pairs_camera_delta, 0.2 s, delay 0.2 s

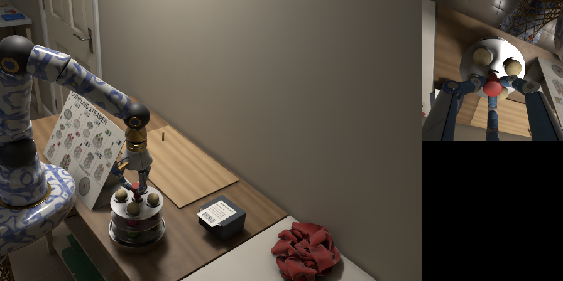R -228 142 1241, -9 83 55, -50 -51 70, 29, tips 0 -22 146, 19 11 146, -21 12 146. Base. Camera 1861, 9 -84 -53

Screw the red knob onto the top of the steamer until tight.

position x=-1 y=+0 z=+1 rotation rx=-4.4 ry=+32.2 rz=+20.3 grip=-15 thumb thumb_x=+0 thumb_y=+8 thumb_z=-3 index index_x=-10 index_y=-7 index_z=-5 middle middle_x=+12 middle_y=-7 middle_z=-5 | base forward=+0 left=+0 turn_left=+0.0
